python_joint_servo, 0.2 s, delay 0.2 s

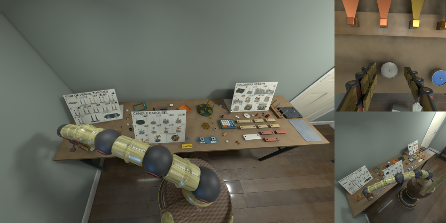R joints -49 65 14 37 0 64 64, 572 623 46, 0 -1 -100, -26 -97 1, 56. Torso joints 273. Base. Camera 49 173 936, 57 -23 -79, -36 -93 1
arm.servo_j([-0.856, 1.143, 0.247, 0.640, -0.004, 1.111, 1.117])
arm.gripper.move(0.056)
torso.move(0.273)
base.move(0.000, 0.000, 0.000)

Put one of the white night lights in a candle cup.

arm.servo_j([-0.857, 1.162, 0.249, 0.623, -0.004, 1.107, 1.118])
